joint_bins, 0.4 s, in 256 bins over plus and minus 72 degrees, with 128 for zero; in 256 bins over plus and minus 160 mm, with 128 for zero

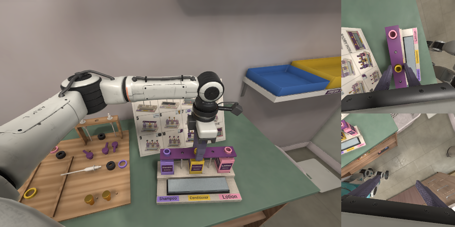R joints 17 117 10 111 -55 104 -156, 297 -412 387, 0 0 -100, 0 -100 0, 128. L joints 85 26 -86 90 85 -92 2, 487 95 145, 1 0 -100, -88 -47 -1, 41. Torso joints 393. Base. Head 26 38. Camera 148 38 575, 71 34 -62, 44 -90 0

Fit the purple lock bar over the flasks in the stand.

128 128 128 128 128 128 128 255 127 128 127 128 127 129 128 53 128 128 128 128 128 128
